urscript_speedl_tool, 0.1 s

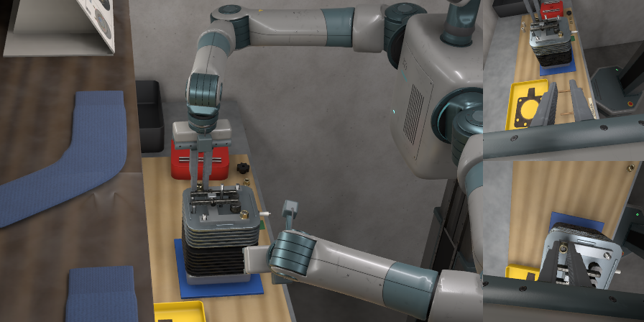R -25 1160 1526, 0 100 1, 98 0 21, 16. L 117 1068 1163, -11 71 70, 99 0 15, 24. Base. Camera 1394, 4 58 81, 100 -6 0

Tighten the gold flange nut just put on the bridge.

speedl(in_tool([0.004, -0.005, 0.002, 0.00, 0.00, 0.05]), a=5) # right
rq_move(255) # right
speedl(in_tool([0.000, 0.000, 0.000, 0.00, 0.00, 0.00]), a=5) # left
rq_move(207) # left
set_base([0.000, 0.000, 0.00])
